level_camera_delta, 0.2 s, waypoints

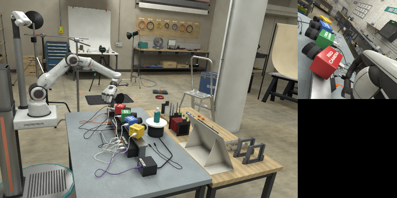R -274 682 1776, -4 98 -19, -20 -19 -96, 0, tips 24 54 154, 27 78 156, 9 64 89, -14 61 80, -31 60 72. Base. Camera 836, 2 31 95, 100 -8 0

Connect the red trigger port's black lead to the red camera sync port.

R501500500500500500501t505523488i504476484m500500500r500499500l501500500 B500500500
